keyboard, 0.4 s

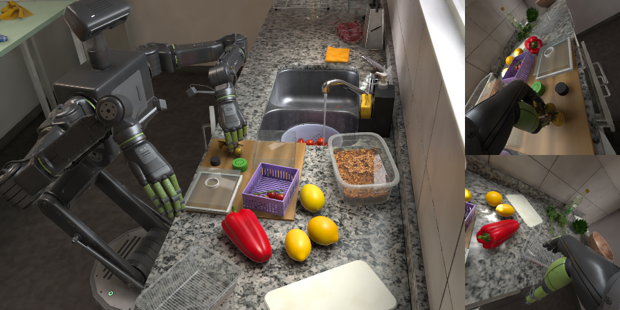R -211 673 810, 0 100 0, 68 0 -73, 96, tips 15 -12 123, 21 106 124, 4 106 125, -13 107 122, -28 104 102. L -76 823 1213, 2 100 -6, -23 6 97, 5, tips 15 -31 124, 16 -58 126, 7 -44 67, -10 -41 59, -22 -41 54. Base. Camera 859, -5 58 82, 100 8 0

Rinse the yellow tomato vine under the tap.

L> d12 r68 w9 q4 x5
